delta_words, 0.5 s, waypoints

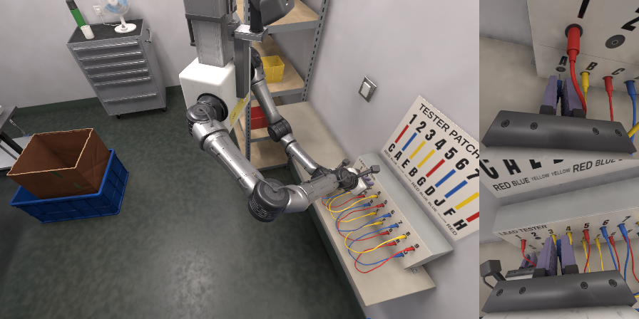R 492 778 505, 86 47 19, 21 0 -98, 11. L 498 938 629, 86 47 21, 24 0 -97, 11. Base. Camera 1004, -2 77 64, 100 3 0

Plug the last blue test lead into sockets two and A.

R right 0 tipaway 0 close 11 L right 11 up 1 away 1 ccw 1 close 10 B500500500
